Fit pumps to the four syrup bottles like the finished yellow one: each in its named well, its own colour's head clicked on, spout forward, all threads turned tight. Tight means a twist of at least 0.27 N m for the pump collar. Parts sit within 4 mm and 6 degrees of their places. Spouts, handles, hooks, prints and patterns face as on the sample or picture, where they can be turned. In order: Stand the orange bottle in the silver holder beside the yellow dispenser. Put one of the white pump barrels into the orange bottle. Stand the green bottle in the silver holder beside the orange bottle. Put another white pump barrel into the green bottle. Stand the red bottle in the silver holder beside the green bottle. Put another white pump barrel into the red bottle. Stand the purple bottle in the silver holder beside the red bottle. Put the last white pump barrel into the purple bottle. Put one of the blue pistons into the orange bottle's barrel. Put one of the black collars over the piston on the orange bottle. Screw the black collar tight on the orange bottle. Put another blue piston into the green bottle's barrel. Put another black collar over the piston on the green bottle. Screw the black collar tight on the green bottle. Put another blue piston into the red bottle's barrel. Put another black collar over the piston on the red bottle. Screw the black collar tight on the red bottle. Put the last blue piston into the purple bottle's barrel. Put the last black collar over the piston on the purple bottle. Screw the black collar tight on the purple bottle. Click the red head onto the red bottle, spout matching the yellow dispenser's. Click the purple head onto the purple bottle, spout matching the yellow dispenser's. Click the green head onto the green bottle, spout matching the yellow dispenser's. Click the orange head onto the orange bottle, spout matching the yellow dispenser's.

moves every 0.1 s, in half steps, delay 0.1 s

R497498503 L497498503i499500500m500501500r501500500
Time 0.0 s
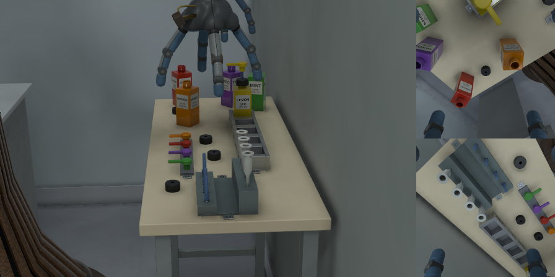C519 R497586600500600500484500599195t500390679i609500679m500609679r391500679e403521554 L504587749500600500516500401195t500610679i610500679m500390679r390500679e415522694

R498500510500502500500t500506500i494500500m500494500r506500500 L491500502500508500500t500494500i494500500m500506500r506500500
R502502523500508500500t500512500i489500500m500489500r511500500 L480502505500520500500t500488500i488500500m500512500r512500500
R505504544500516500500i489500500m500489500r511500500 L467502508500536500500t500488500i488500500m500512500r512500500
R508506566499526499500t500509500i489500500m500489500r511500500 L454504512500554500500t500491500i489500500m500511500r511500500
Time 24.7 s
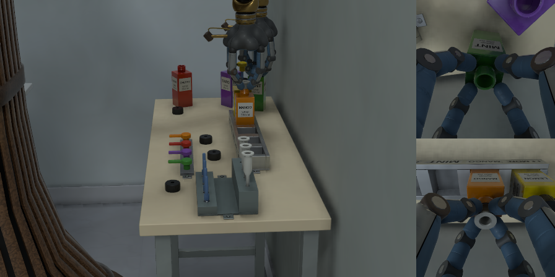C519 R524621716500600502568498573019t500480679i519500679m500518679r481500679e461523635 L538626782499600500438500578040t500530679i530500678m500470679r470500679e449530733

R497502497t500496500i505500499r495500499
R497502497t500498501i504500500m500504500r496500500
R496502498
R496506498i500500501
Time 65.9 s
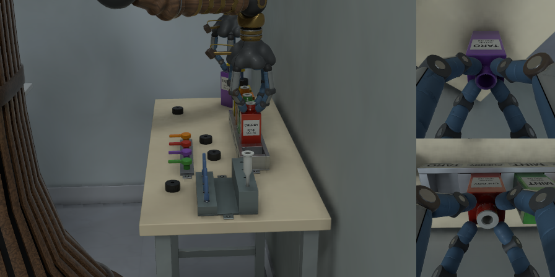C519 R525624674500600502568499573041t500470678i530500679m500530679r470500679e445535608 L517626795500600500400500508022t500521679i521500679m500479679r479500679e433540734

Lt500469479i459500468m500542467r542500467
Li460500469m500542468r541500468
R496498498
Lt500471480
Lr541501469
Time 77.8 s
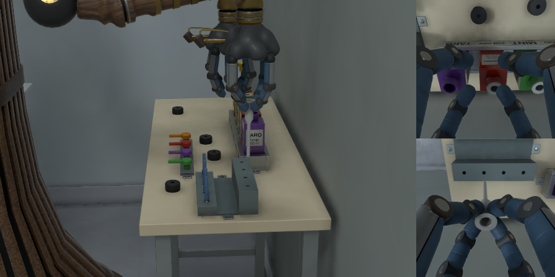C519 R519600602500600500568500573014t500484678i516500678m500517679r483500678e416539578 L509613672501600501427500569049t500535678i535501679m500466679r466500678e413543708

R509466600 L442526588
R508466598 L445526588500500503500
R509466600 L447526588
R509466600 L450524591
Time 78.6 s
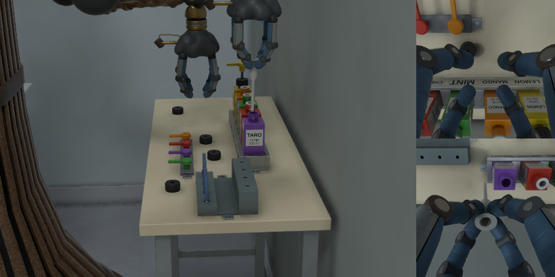C519 R524587645500600499568501573014t500484678i516500678m500517679r483500678e437535589 L487624711500600501427500568049t500535678i535501679m500466679r466500678e389551742

R504506553 L457526593499500501500e460496563
R502516526 L458524594
R498518507 L461524594
R497512500 L464524594
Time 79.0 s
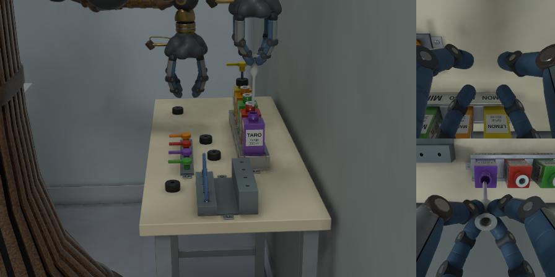C519 R525588654499600499568501573014t500484678i516500678m500517679r483500678e443533593 L479630732500600500427500568049t500535678i535501679m500466679r466500678e379550757

L467524595
L471524596
L477524597e479490527
L480524594e486492523
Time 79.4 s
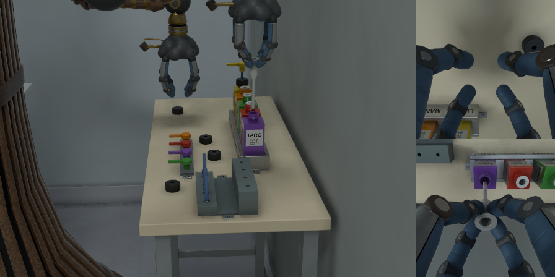C519 R525590654500600500568500573014t500484678i516500678m500517679r483500678e442534594 L472635753500600500427500568049t500535678i535501679m500466679r466500678e371548765

L484526587e492494515
L486532572
L489534548
L495528524
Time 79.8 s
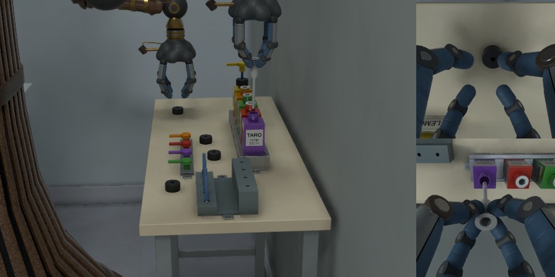C519 R525590655500600500568500573014t500484678i516500678m500517679r483500678e442534594 L469643772499600499427500568049t500535678i535501679m500466679r466500678e369546769

L497520506
L499510499
L499502499
hold
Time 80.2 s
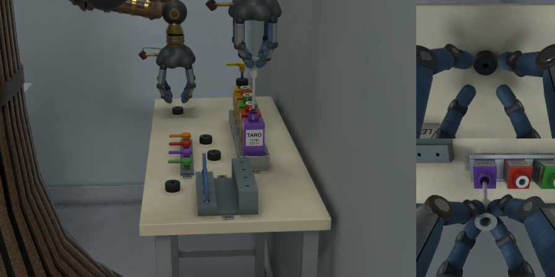C519 R525590654500600500568500573014t500484678i516500678m500517679r483500678e442534594 L469646773500600500427500568049t500535678i535501679m500466679r466500678e369547769

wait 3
R497498497 L499498496
R499498496 L500498494
hold
hold
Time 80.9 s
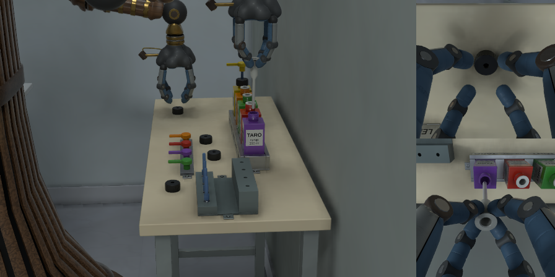C519 R526590654500600500568500573014t500484678i516500678m500517679r483500678e442534594 L470646773500600500427500568049t500535678i535501679m500466679r466500678e369547769

hold
R496512498501500499500m501484491r514500493
R493526498503500497500
R494544497503500497500
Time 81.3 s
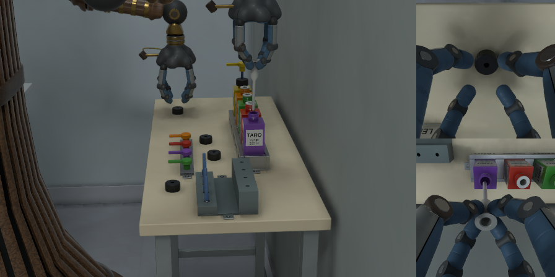C519 R525593654500600501568499573014t500484678i516500678m500517679r483500678e440535594 L470646773500600500427500568049t500535678i535501679m500466679r466500678e369547769

R497558497
R497566500
R497566500
R499558499e498504504
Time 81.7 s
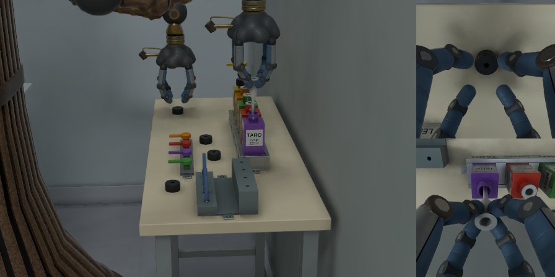C519 R525607654501600501568499573014t500484678i516500678m500517679r483500679e437537596 L470646773500600500427500568049t500535678i535501679m500466679r466500678e369547769

R499548499e500502503
R497542497e500500506
R496538498e500500506
R497532500
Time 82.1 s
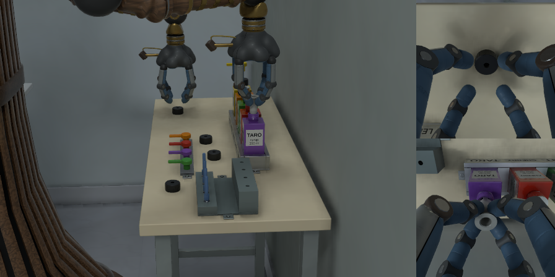C519 R525616654501600501568499573014t500484678i516500678m500517679r483500679e437537597 L470646773500600500427500568049t500535678i535501679m500466679r466500678e369547769

R497522500
R499510499
hold
hold
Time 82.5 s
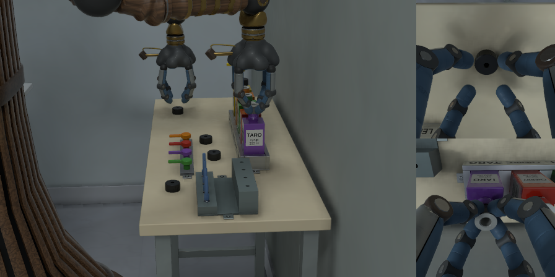C519 R525620654501600501568498573014t500484678i516500678m500517679r483500679e436538598 L470646773500600500427500568049t500535678i535501679m500466679r466500678e369547769

hold
Rt500505498i493500497m500492496r507500497
R497498497t500501500i499500500m500499500r501500500
Rt500499500i501500500m500501500r499500500
R499500499t500499499i501500499m500502499r498500499
R499502499t500498499i502500499m500502499r498500499
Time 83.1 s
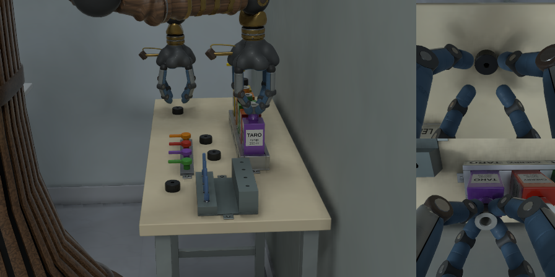C519 R525620654501600501568498573016t500483679i518500679m500518679r482500679e436538598 L470646773500600500427500568049t500535678i535501679m500466679r466500678e369547769

Rt500497499i503500499m500503499r497500499
R499500499t500496500i504500500m500504500r496500500
R497502500m500503500
R497502500
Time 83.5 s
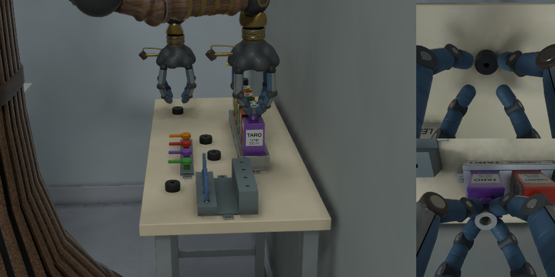C519 R525621654501600501568498573022t500479678i520500678m500521678r479500678e436538598 L470646773500600500427500568049t500535678i535501679m500466679r466500678e369547769

R499504499
R497506497t500499500
R497508497
R497510500
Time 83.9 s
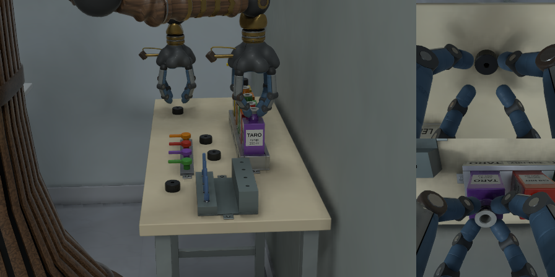C519 R525622654501600501568498573026t500478678i522500678m500523678r477500679e436538598 L470646773500600500427500568049t500535678i535501679m500466679r466500678e369547769

R499510499
R499510499i501499500
R499506499i501499501m500500501
hold
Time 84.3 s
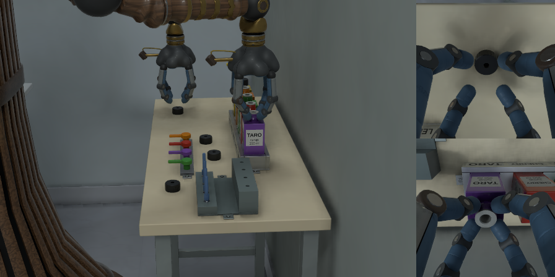C519 R525625654501600501568498573027t500477678i523500679m500523678r477500679e437538599 L470646773500600500427500568049t500535678i535501679m500466679r466500678e369547769

hold
Ri499500500
hold
Rt500497500i502500499m500503499r497500500
Rt500494500i505500499m500505499r494500500
R497496497i505500499
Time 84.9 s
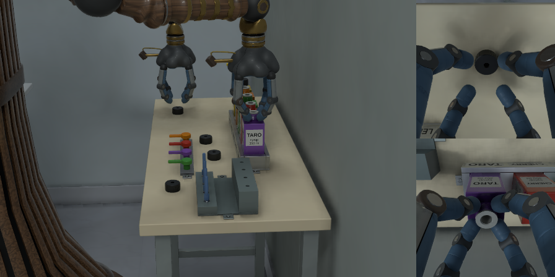C519 R525625654501600501568498573028t500476678i524500679m500524679r477500678e436538599 L470646773500600500427500568049t500535678i535501679m500466679r466500678e369547769

Ri504500500
R497494500
R497484500
R499472499
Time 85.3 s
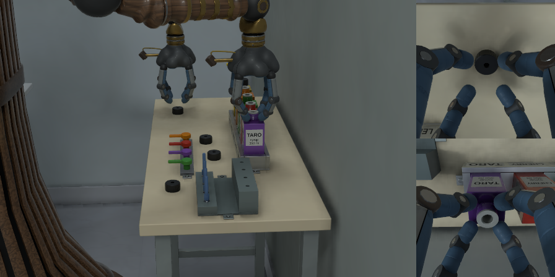C519 R525624654501600501568498573038t500471678i529500678m500528678r471500679e436538598 L470646773500600500427500568049t500535678i535501679m500466679r466500678e369547769

R495460494
R488456489
R470474470
R453496454e444520486
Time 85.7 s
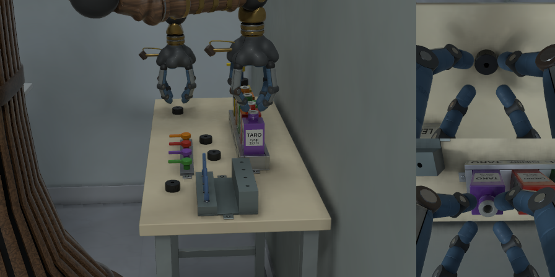C519 R524616653501600502568498573038t500471678i529500678m500528678r471500679e434539597 L470646773500600500427500568049t500535678i535501679m500466679r466500678e369547769

R443510446499500501500e426528499
R443514443e412536531
R443518446e403538563
R446520449e409532585
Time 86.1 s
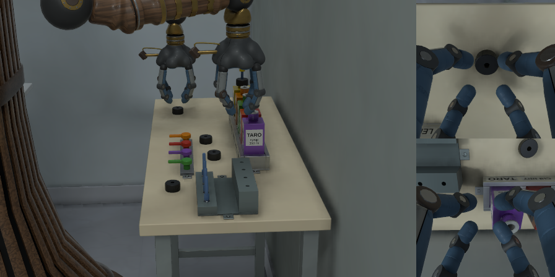C519 R514617642501600502568498573038t500471678i529500678m500528678r471500679e417545599 L470646772500600500427500568049t500535678i535501679m500466679r466500678e369547769

R444520450e419524595
R443522449496500501500
R445524448e441504593
R447528451496500501500e454498571
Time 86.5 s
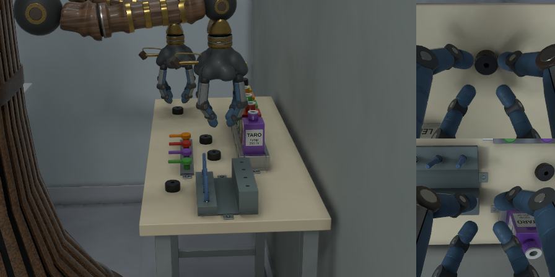C519 R502621631501600502568498573038t500471678i529500678m500528678r471500679e397551621 L470646773500600500427500568049t500535678i535501679m500466679r466500678e370547768

R454534458e468498551
R468534467e481498533
R481530482
R493522493
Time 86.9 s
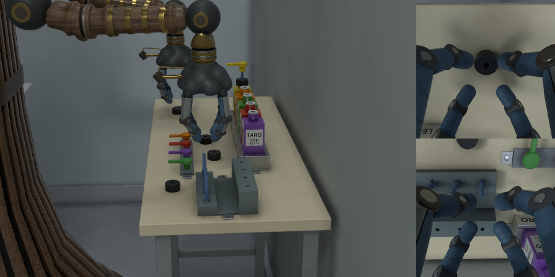C519 R493628622501600501568498573038t500471678i529500678m500528678r471500679e389550634 L470646773500600500427500568049t500535678i535501679m500466679r466500678e370547768

R496512498
hold
hold
R497510500499500501500
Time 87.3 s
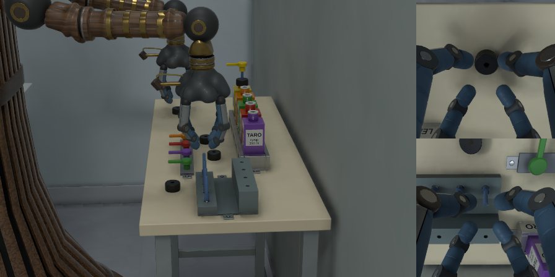C519 R493631621501600500568499573038t500471678i529500678m500528678r471500679e389550634 L470646773500600500427500568049t500535678i535501679m500466679r466500678e370547768

R497524500
R499532499
R499536499
R499530499
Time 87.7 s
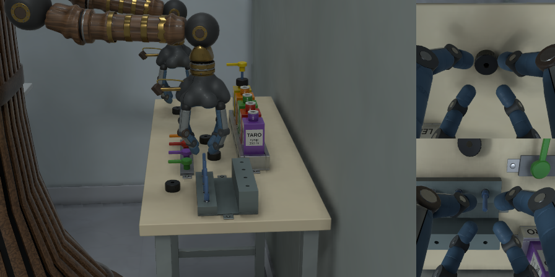C519 R492636622500600499568501573038t500471678i529500678m500528678r471500679e390551633 L470646773500600500427500568049t500535678i535501679m500466679r466500678e370547768

R497520497
R497510497
hold
hold
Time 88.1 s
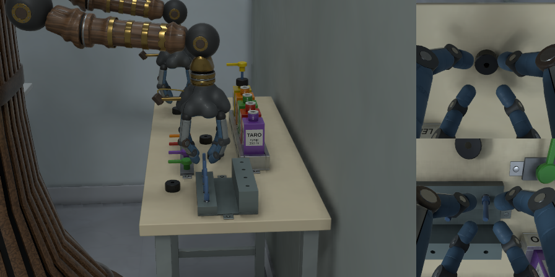C519 R492641621500600500568500573038t500471678i529500678m500528678r471500679e391551631 L470646773500600500427500568049t500535678i535501679m500466679r466500678e370547768

hold
R497500500t500504500i496500500m500496500r504500500
hold
R500500500t500504500i496500500r504500500
Rt500504500i495500500m500496500r505500500
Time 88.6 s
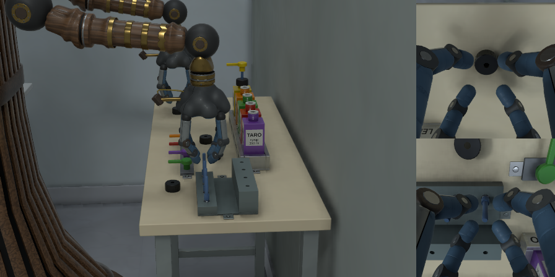C519 R492641622500600500568500573032t500474678i526500679m500526679r474500679e390551632 L470646773500600500427500568049t500535678i535501679m500466679r466500678e370547768

Rt500504500m500496500r505500500
Rt500504500i495500500m500496500
Rt500504500i495500500m500495500r505500500
Rt500504500i495500500m500495500r505500500
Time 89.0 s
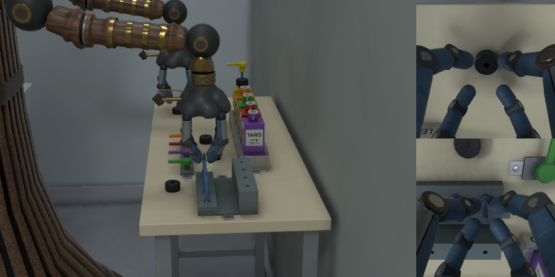C519 R493641622500600500568500573022t500479679i521500679m500521679r479500679e391551631 L470646773500600500427500568049t500535678i535501679m500466679r466500678e370547768

Rt500504500i495500500m500495500r505500500
Rt500504500i495500500m500495500r505500500
Rt500504500i495500500m500495500r505500500
Rt500504500i495500500m500495500r505500500
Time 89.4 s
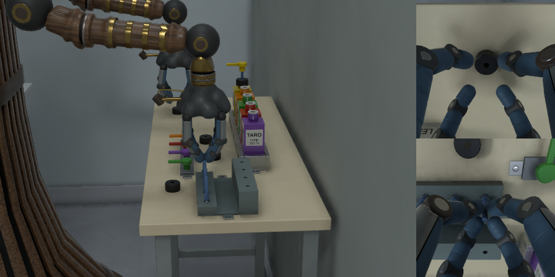C519 R493641622500600500568500573013t500484679i516500679m500516679r484500679e391551631 L470646773500600500427500568049t500535678i535501679m500466679r466500678e370547768

Rt500504500i494500500m500495500r506500500
Rt500504501i494500500m500494500r506500500
Rt500505500i498500499m500494499r502500499
Rt500501499i496500498m500497498r504500498
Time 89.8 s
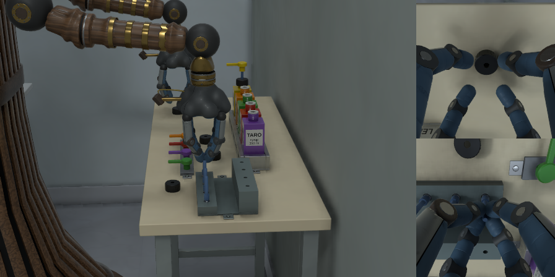C519 R493641622500600500568500573005t500487680i512500681m500512680r488500681e391551631 L470646773500600500427500568049t500535678i535501679m500466679r466500678e370547768

Rt500505496i490500494m500492495r510500494
Rt500508494i485500491m500487491r515500491
Rt500511493i482500489m500484490r518500489
Rt500510494i483500490r517500490
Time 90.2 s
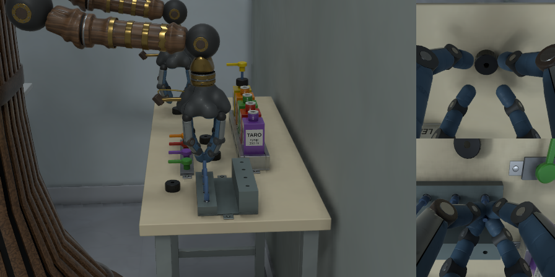C519 R493641622500600500568500573003t500488678i511500679m500511679r489500679e391551631 L470646773500600500427500568049t500535678i535501679m500466679r466500678e370547768

R496496498
R496486498
R499472499
R501454501
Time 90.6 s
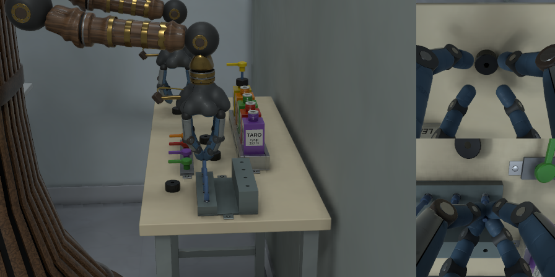C519 R492639622500600500568500573002t500488678i511500679m500510679r489500679e390551632 L470646773500600500427500568049t500535678i535501679m500466679r466500678e370547768

R502442509
R507444532
R517452557501500501500e515502484
R524460578
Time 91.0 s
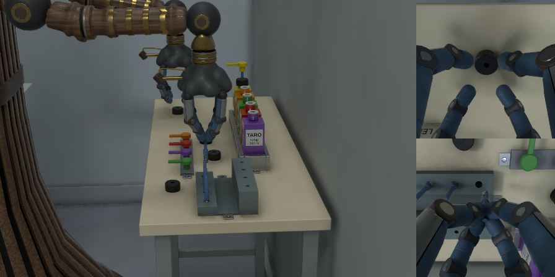C519 R495626629500600500568500573002t500488678i511500679m500510679r489500679e391551632 L470646773500600500427500568049t500535678i535501679m500466679r466500678e370547768

R527464586
R527466589
R525468588
R524470586
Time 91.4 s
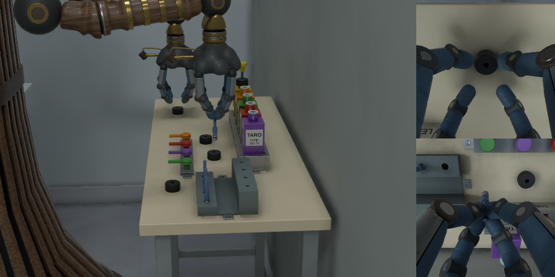C519 R500620646500600499568501573002t500488678i511500679m500510679r489500679e398551620 L470646773500600500427500568049t500535678i535501679m500466679r466500678e370547768

R526470582e592478441
R527468583504500499500e603468447
R528468588e616458452
R527468589e626448467
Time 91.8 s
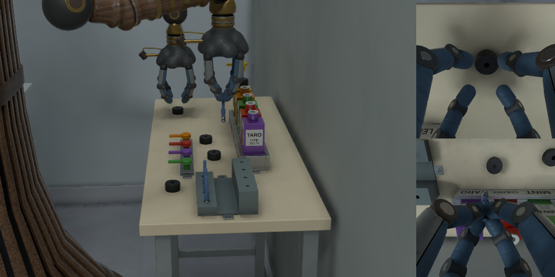C519 R507612667500600499568501573002t500488678i511500679m500510679r489500679e425544604 L470646773500600500427500568049t500535678i535501679m500466679r466500678e370547768

R527466592e616448497
R529464592e596454529
R529464595
R526464595
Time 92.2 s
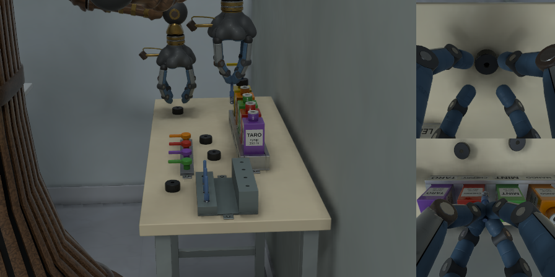C519 R514605687500600499568501573002t500488678i511500679m500510679r489500679e447533608 L470646772500600500427500568049t500535678i535501679m500466679r466500678e370547769

R526466595
R528468591
R527472586
R522482575
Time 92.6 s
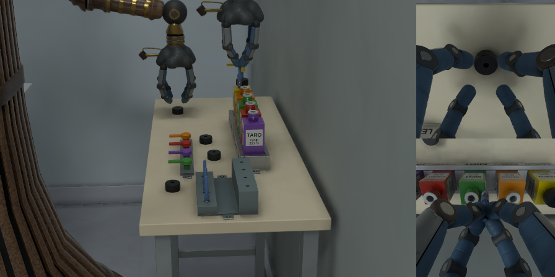C519 R520600705500600499568501573002t500488678i511500679m500510679r489500679e457527619 L470646773500600500427500568049t500535678i535501679m500466679r466500678e369547769

R517496557e533466551
R510508534 L497498497
R504516513
R500514500
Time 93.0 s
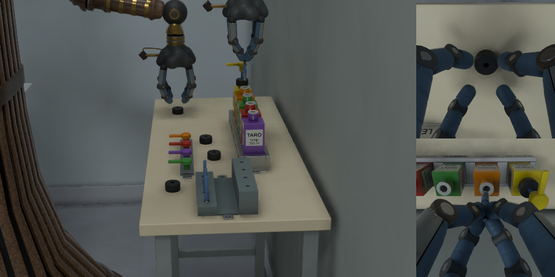C519 R523601717500600499568501573002t500488678i511500679m500510679r489500679e464520631 L470647773500600500427500568049t500535678i535501679m500466679r466500678e369547769

hold
R497500497
hold
hold
R497500497501500501500 L499502499
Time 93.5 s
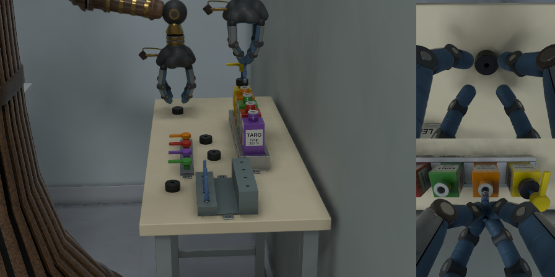C519 R523602716500600500568500573002t500488678i511500679m500510679r489500679e464520631 L470646773500600500427500568049t500535678i535501679m500466679r466500678e369547769

R497504497501500504500 L499504499
R499508499 L499506499499498499500
R499508499 L499508499
R497508497 L497508500500500500500
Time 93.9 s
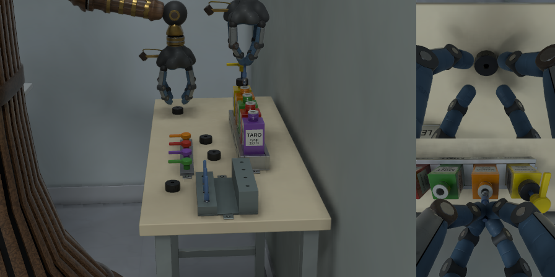C519 R523603716498600500568501573002t500488678i511500679m500510679r489500679e464520632 L470648773500600499426501568049t500535678i535501679m500466679r466500678e370547768

R497508497 L497508500
R497508497 L499508499
R497508497 L500508497
R499510499 L499508499
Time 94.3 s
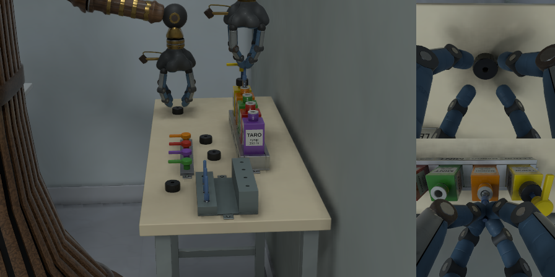C519 R523605716498600500568501573002t500488678i511500679m500510679r489500679e464520632 L470650773500600499427500568049t500535678i535501679m500466679r466500678e370547768

R499510499 L499508499
R497510497 L499508499
R497510497 L497508497
R497510497i483499490m500486491r517499490 L496508498
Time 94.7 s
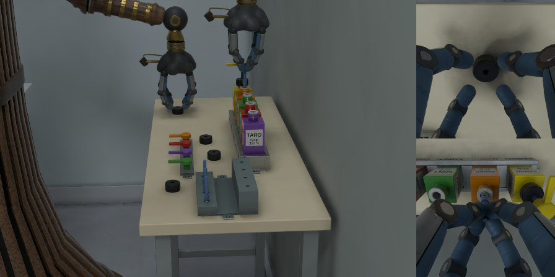C519 R524607716498600500568501573002t500488678i511500679m500510679r489500679e463520633 L470652773500600499427500568049t500535678i535501679m500466679r466500678e371547767

R497508497 L499508499
R497508497 L499506499
R499510499 L499506499
R499510499 L499508499
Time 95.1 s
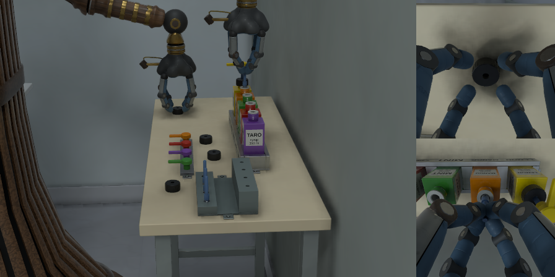C519 R523610716498600500568501573002t500488678i511499679m500510678r489499679e463521633 L470654773500600499427500568049t500535678i535501679m500466679r466500678e372548766

R497510497 L497508497
R497510497 L497506497
R496510498
R497508500 L499498499
